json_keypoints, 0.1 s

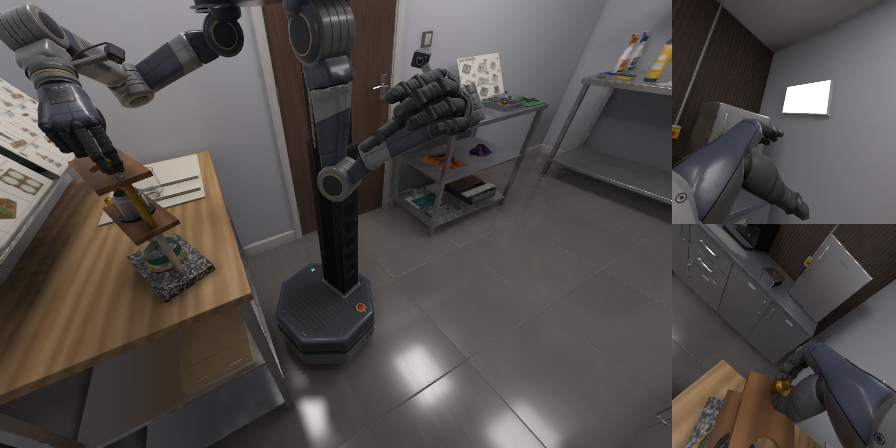R 484 41 1192, 2 5 -100, 15 99 5, 18, tips 15 29 124, 23 62 125, 6 62 125, -10 43 56, -22 41 51. L 239 478 1280, 92 -28 -26, -38 -63 -67, 96, tips 15 12 123, 21 -106 124, 4 -106 125, -13 -107 122, -28 -104 102. Base. Camera 497 667 1385, -53 -58 -62, -71 70 -5
{"right": {"points": [481.7, 34.4, 1311.5, 481.3, 22.1, 1190.7, 487.0, 59.4, 1192.8], "thumb": [15.3, 29.0, 124.0], "index": [23.5, 61.9, 125.2], "middle": [5.9, 61.6, 125.1], "ring": [-10.0, 42.8, 55.6], "little": [-21.8, 41.4, 50.8]}, "left": {"points": [128.6, 511.7, 1311.1, 217.4, 441.0, 1241.2, 261.6, 514.5, 1319.3], "thumb": [15.0, 12.0, 123.1], "index": [21.1, -105.7, 124.2], "middle": [4.0, -106.2, 125.3], "ring": [-12.5, -106.9, 121.5], "little": [-28.1, -104.4, 102.2]}, "base": [0.0, 0.0, 0.000]}

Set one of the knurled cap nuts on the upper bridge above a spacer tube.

{"right": {"points": [482.2, 34.2, 1303.9, 483.0, 29.0, 1183.4, 486.4, 51.9, 1184.7], "thumb": [17.0, 46.2, 118.9], "index": [22.0, 52.9, 122.3], "middle": [5.8, 53.8, 121.5], "ring": [-10.1, 42.6, 55.6], "little": [-21.4, 41.4, 50.8]}, "left": {"points": [128.4, 511.6, 1311.2, 217.2, 441.1, 1241.1, 261.4, 514.5, 1319.4]}, "base": [0.0, 0.2, 0.000]}
